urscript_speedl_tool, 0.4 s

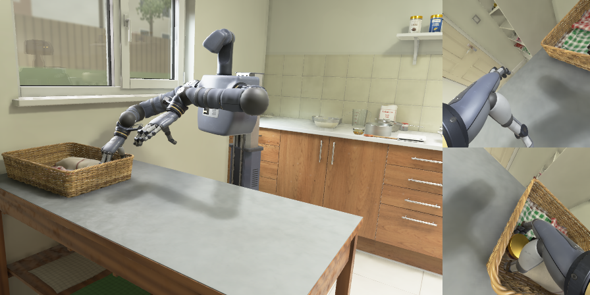R -441 404 1397, 5 100 8, -54 9 -84, 72, tips 15 3 124, 24 90 126, 6 90 125, -10 40 64, -22 39 59. L -231 261 1215, -7 100 -6, 72 9 69, 96, tips 15 36 106, 21 -130 107, 4 -130 108, -13 -131 104, -30 -124 84. Base. Camera 463, 1 21 98, 100 -4 0

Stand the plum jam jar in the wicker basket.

speedl(in_tool([0.000, -0.001, -0.011, 0.00, 0.00, 0.00]), a=5) # right
rq_move(63) # right
set_thumb([0.000, 0.000, 0.000]) # right
set_index([0.000, 0.000, 0.000]) # right
set_middle([0.000, 0.000, 0.000]) # right
set_ring([0.000, 0.000, 0.003]) # right
set_little([0.000, 0.000, 0.000]) # right
speedl(in_tool([0.000, 0.000, 0.000, 0.00, 0.00, 0.00]), a=5) # left
rq_move(0) # left
set_thumb([0.000, 0.000, 0.000]) # left
set_index([0.000, 0.000, 0.000]) # left
set_middle([0.000, 0.000, 0.000]) # left
set_ring([0.000, 0.000, 0.000]) # left
set_little([0.000, 0.000, 0.000]) # left
set_base([0.000, 0.000, 0.000])
